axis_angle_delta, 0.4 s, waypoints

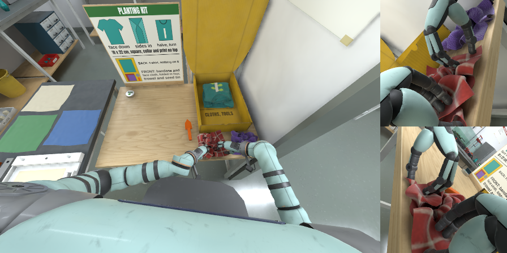R 355 -127 800, 10 24 -97, 39 88 26, 26, tips 13 20 104, 18 59 105, 3 59 105. L 324 -29 797, 21 -15 -97, -79 55 -26, 25, tips 13 -21 104, 18 -58 105, 3 -59 105. Base. Head 7 55. Camera 87 7 1442, 52 7 -85, 12 -99 -1

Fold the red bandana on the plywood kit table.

right position: 0.0 -0.4 -0.2; thumb: 0.0 0.0 0.0; index: 0.0 0.0 0.0; middle: 0.0 0.0 0.0
left position: 0.1 2.1 -0.3; gripper: 2.7; thumb: 0.0 0.2 0.1; index: 0.0 0.0 0.0; middle: 0.0 0.0 0.0
base: 0.0 0.0 0.0
